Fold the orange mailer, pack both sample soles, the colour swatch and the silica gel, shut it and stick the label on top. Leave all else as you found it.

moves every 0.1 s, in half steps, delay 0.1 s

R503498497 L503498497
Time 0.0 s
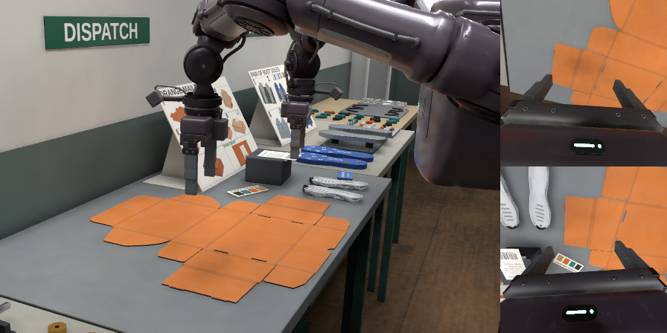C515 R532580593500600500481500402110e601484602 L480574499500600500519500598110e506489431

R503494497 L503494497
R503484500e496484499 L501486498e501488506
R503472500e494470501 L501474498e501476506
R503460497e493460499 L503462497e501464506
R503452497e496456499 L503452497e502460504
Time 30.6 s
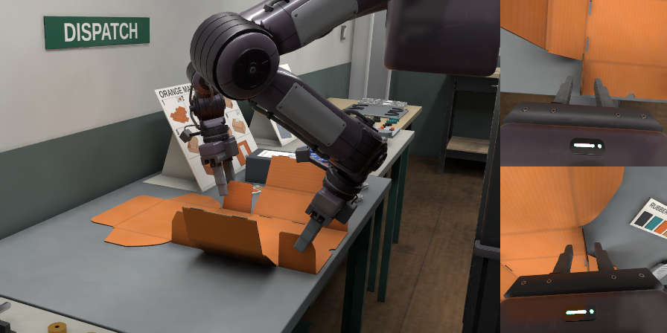C515 R490603580525596489540500592038e536496587 L529601498460590517540500592038e497509433

R507496501 L506498499
hold
hold
hold
R507498498 L507500498
R510498498500500500462 L508500496500500500462
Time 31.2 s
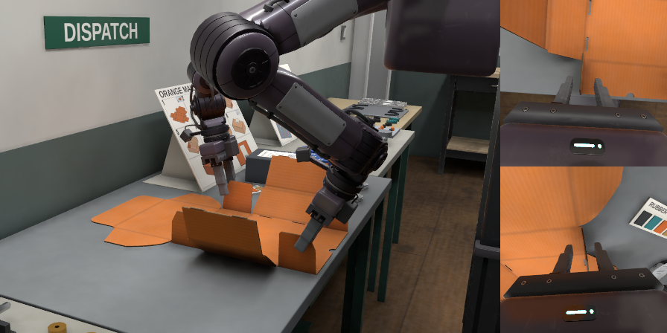C515 R491603580525596489540500592038e537496588 L529601498460590518540500592038e497509433

R508498499 L507498498
hold
hold
hold
hold
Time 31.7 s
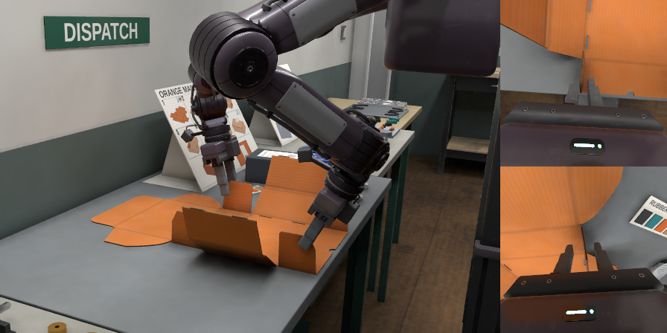C515 R491603580525596489540500592023e537496589 L530601498460590518540500592003e496509434

hold
hold
hold
Le497494497
Le491488505
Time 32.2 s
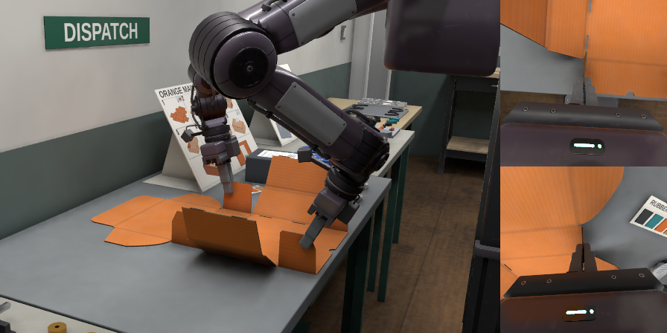C515 R491603580525596489540500592002e537496589 L530601498460590518540500592002e496508434

Le491486508
hold
Le494492508
hold
Le494494511
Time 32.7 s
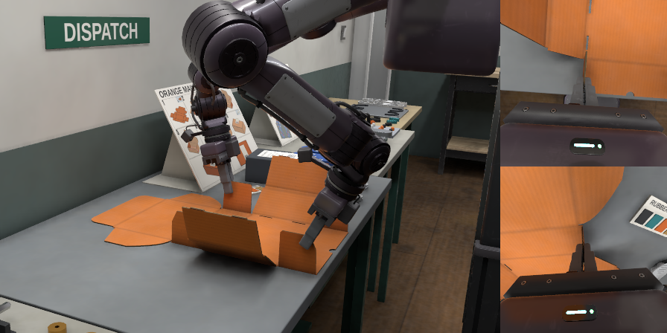C515 R491603580525596489540500592002e537496589 L530601498460590518540500592002e493505438

hold
Le496498515
L504500498e494500523
L503500500498500499500e498504512
R508494499504500508500 L499494504494500488500e516514461
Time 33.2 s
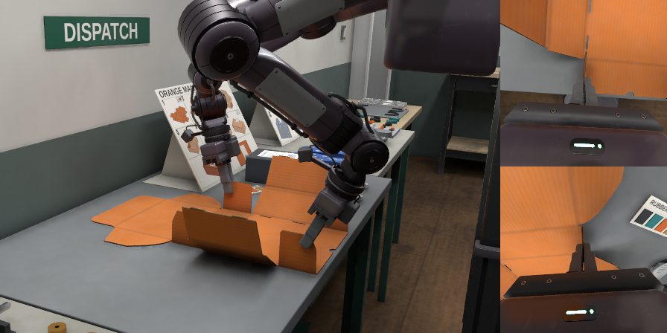C515 R491603580525596489540500592002e537496589 L530601498460590518540500592002e491504445

R513490497507500516500 L492488509487502474500e535530415
R518488494510500523500 L482486506485502465500e529520441
R519486492512500530500e555496578 L477488507482500459500e503500490
R518484494513500534500e561502570 L470488512478500454500
R522484492516498541500e562498563 L462492518474500446500
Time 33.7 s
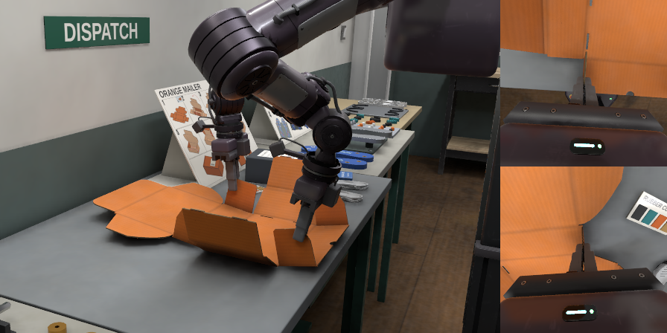C515 R495600579504600499540499591002e550493610 L525597499489599505540500592002e495507435

R527484489519498546500e558494555 L456496519471500438500
R531488487521498548500e553498543 L456504519474500440500e475484575
R531490484519498546500e543504530 L459512518477498445500e476480596
R532496482519498544500e533508519 L461518520485498465500e482480589
R534500481517496542500e516506508 L465524518494498488500e492486561
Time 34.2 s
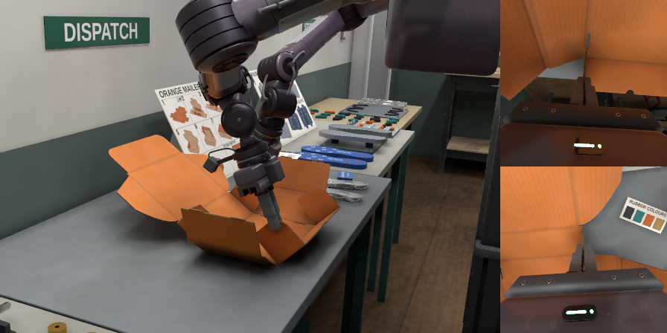C515 R502596576460590518541500591002e563493621 L515595504546586480540500592002e489501456

R535506479515496538500e487496494 L465530518504500508500e498492532
R539512477514498530500e451490471 L463538517513500526500e499500494
R540518479510498519500e440494456 L463542514518500541500
R538526479502496501500e476508478 L470544512522498546500
R538532479492494481500 L477542510520498545500
